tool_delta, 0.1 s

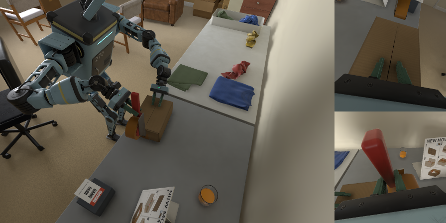R -122 596 478, 80 49 -35, -31 -16 -94, 22. L -47 785 694, -22 69 -69, -96 -1 30, 34. Base. Camera 905, 2 78 63, 100 -3 0

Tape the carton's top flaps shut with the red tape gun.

R473515515504500507478 L492501506499498499500 B500500500
